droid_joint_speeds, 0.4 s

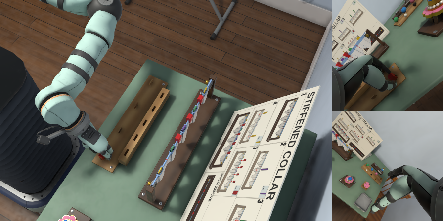R joints 156 93 -115 111 -105 89 -161, 468 -287 383, 0 0 -100, 100 0 0, 81, tips 13 -10 103, 18 89 104, 3 90 105. L joints 79 34 -74 106 69 -104 122, 513 15 29, 1 0 -100, -100 -1 -1, 15, tips 12 -20 104, 13 -58 106, 6 -36 62. Torso joints 205. Camera 819 -183 904, -22 40 -89, 88 48 0

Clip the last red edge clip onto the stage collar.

[0.00, 0.00, 0.00, 0.00, 0.00, 0.00, 0.00, 0.00, 0.000, 0.000, 0.000, 0.000, 0.000, 0.000, 0.000, 0.000, 0.000, 0.00, 0.00, 0.00, 0.00, 0.00, 0.01, -0.01, 0.91, 0.000, -0.014, 0.000, 0.000, 0.015, 0.000, 0.000, 0.000, 0.000, 0.000]
